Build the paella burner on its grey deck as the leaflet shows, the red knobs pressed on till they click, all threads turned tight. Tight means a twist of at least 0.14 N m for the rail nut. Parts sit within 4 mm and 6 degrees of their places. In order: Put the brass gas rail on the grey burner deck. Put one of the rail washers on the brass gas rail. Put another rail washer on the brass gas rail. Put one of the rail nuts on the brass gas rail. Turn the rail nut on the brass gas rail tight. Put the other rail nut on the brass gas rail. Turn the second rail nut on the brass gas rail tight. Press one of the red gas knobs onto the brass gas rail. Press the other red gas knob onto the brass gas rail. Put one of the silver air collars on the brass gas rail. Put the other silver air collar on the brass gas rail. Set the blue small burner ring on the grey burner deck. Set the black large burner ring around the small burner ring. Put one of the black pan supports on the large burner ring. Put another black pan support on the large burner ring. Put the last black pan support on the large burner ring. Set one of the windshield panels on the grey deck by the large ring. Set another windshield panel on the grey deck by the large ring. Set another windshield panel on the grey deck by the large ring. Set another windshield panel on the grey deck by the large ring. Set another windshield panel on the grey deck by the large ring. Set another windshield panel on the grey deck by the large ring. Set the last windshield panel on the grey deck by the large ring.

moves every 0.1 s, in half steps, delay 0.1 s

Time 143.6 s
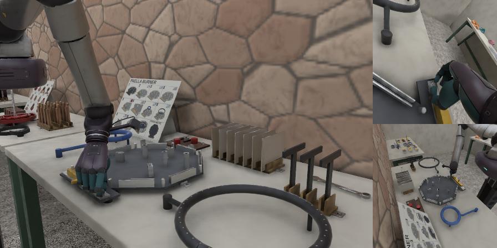C512 R442584432500600500507500400003t518533607i518559608m506544574r490541566l478539560e433458413

Rt500502498i500496497m500500499r500500499l501500499
R498498500500506500500m500500498r500500498l501500498
R498498502500548500500t500506498i501494497m500500497r500500497l500500497
R498496500500596500500i501493497m500500497r500500497e484530480
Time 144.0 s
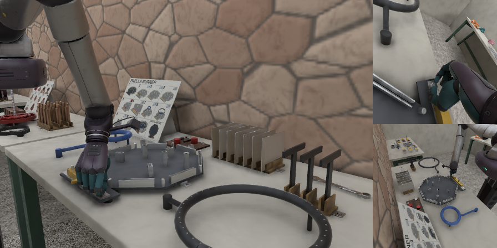C512 R442584432500600500505500400003t518533606i518558608m507544573r490541564l479539558e433458413

R498498502500634500500t500506497i501492496m500500497r500500497l500500498
R498498502500652500500i502492496m500500497r500500497l501501498
R498498504500660500500t501507496i502491495m500500497l501501498e453550453
R498498504500662500500t501508496m500500497r500501498l500501498
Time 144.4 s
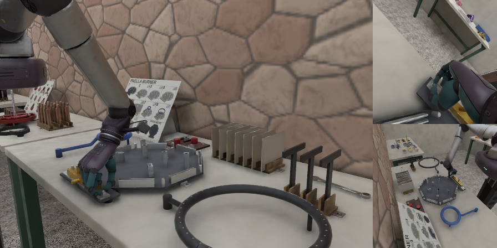C512 R442584432500600500441500419003t518533607i519558609m507544569r490541561l479540555e430463410

R500498502502664500500t501509495i501490494
R500498502502656500500i502489494e424546444
R500498502502616500500t501510495
Rt502511494i502488493
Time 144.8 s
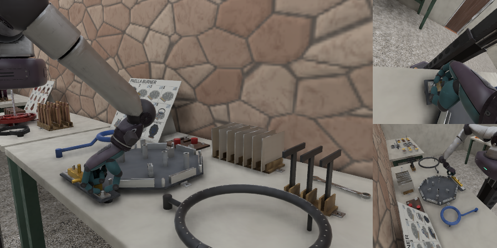C512 R442584432500600500400500492003t516533607i519558609m507544566r490541559l478541554e421470402

R498498504500530500500t502512494i501487493
Rt501513493i502487492
Rm500501499r499501499l500500499
Rt500514492i502486491
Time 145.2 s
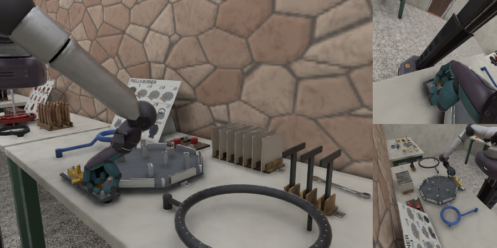C512 R442584433500600500401500512002t519533607i520556609m507544566r490541559l478541554e416473398

Rt500511495i500488493m500500499r500500499
R498498500500496500500t500504498i499496498m500499500r501500500
R498498502500484500500t500499500i500501500m500499501r501499501l500500501
R498500502500444500500t500496500i501503500
